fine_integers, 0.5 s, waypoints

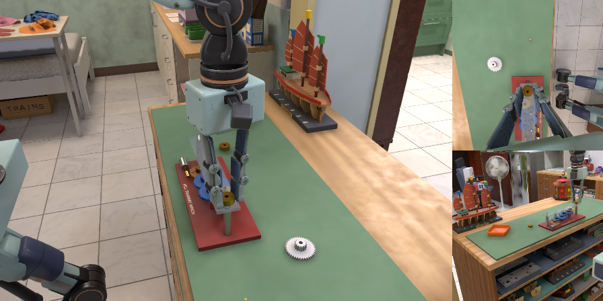R 493 -228 112, -1 -1 -100, -97 -25 1, 24. Base. Camera 378 -682 465, 21 83 -51, 97 -26 -2
49269,-22808,11214,24726,-19180,-7,2407,0,0,0

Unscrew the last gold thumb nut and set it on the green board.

49420,-22699,11190,30990,-5052,-51,1526,-20,4,2
